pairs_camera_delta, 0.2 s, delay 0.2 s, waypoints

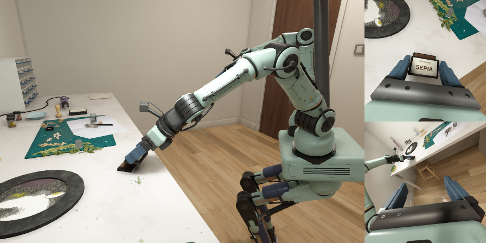R 221 -244 1135, -66 60 -45, -47 14 87, 94. L -143 95 669, -73 59 35, 20 -31 93, 74. Camera 351, 2 -95 -31

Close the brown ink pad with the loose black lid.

R: position x=+0 y=+0 z=+0 | L: position x=-25 y=+8 z=+7 rotation rx=-0.1 ry=-0.1 rz=+0.0 grip=-10
